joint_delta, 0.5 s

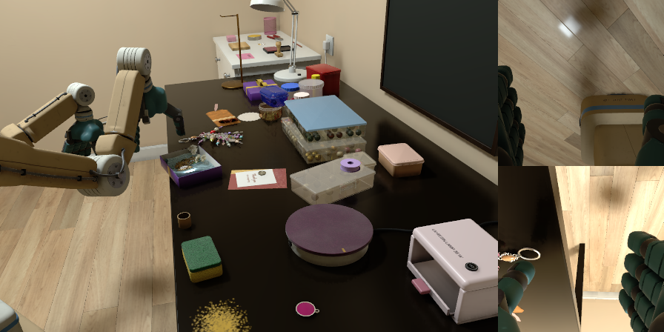R joints 62 6 86 -160 114 73, 694 -73 792, 31 21 -93, -67 74 -5, 115, tips 0 -74 181, 43 67 184, 14 67 184, -14 67 184, -43 67 184. L joints 54 16 66 18 -116 100, 643 243 622, -11 0 -99, 0 -100 0, 156, tips 0 97 180, 43 -93 183, 14 -93 183, -14 -93 183, -43 -93 183. Torso joints 277. Camera -147 -1031 1282, 72 52 -45, 56 -83 -6

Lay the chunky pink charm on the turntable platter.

R584534361538500669460t500520500i500477500m500477500r500477500l500477500 L500500501500500500500
